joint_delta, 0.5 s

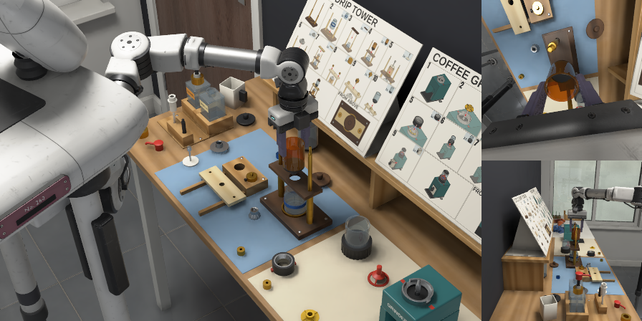R joints -36 104 90 102 77 87 45, 725 -134 219, 0 0 -100, 94 -34 0, 53. Torso joints 671. Camera -439 -973 1329, 59 51 -62, 62 -78 -5

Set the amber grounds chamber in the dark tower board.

R502489513499515486499496
